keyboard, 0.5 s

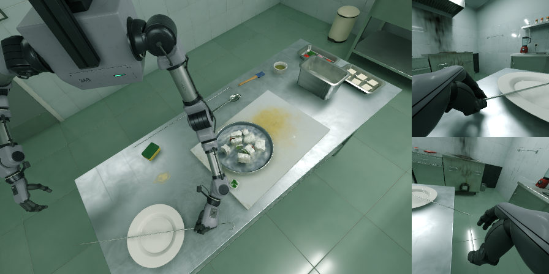R -831 886 297, 37 93 3, 8 0 -100, 59, tips 15 10 124, 24 84 126, 5 84 125, -14 84 122, -36 84 110. L -154 1036 183, -58 74 -34, -12 34 93, 0, tips 15 -40 124, 21 -51 126, 5 -47 124, -12 -43 56, -28 -41 51. Base. Camera 1061, -9 83 55, 99 11 0

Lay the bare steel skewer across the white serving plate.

L> w1 q2 l5 thumb -3 15 5 index 0 -4 2 middle 0 -3 1
